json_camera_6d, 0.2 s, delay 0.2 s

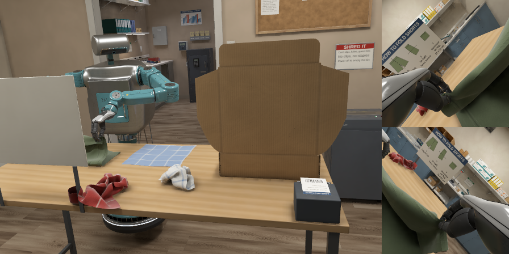R -774 -42 1646, -1 100 -1, -12 -1 -99, 0, tips 17 46 122, 21 59 125, 5 55 124. L -431 55 1509, -1 100 -1, 44 1 90, 0, tips 14 -45 122, 23 -57 125, 4 -58 125. Base. Camera 536, -7 -96 -27
{"right": {"position": [-0.774, -0.042, 1.646], "rotation": [0.992, 0.007, -0.122, -0.122, -0.009, -0.992], "gripper": 0.000, "thumb": [0.017, 0.046, 0.122], "index": [0.021, 0.059, 0.125], "middle": [0.005, 0.055, 0.124]}, "left": {"position": [-0.431, 0.055, 1.509], "rotation": [-0.896, -0.003, 0.445, 0.445, 0.011, 0.896], "gripper": 0.000, "thumb": [0.014, -0.045, 0.122], "index": [0.023, -0.057, 0.125], "middle": [0.004, -0.058, 0.125]}, "base": [0.000, 0.000, 0.000]}

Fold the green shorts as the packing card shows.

{"right": {"position": [-0.764, -0.021, 1.682], "rotation": [0.995, 0.010, -0.099, -0.098, -0.053, -0.994], "gripper": 0.000, "thumb": [0.020, 0.075, 0.105], "index": [0.019, 0.034, 0.113], "middle": [0.005, 0.047, 0.119]}, "left": {"position": [-0.426, 0.066, 1.528], "rotation": [-0.877, 0.009, 0.481, 0.480, 0.056, 0.875], "gripper": 0.001, "thumb": [0.020, -0.074, 0.105], "index": [0.019, -0.035, 0.114], "middle": [0.005, -0.045, 0.119]}, "base": [0.000, 0.000, 0.000]}
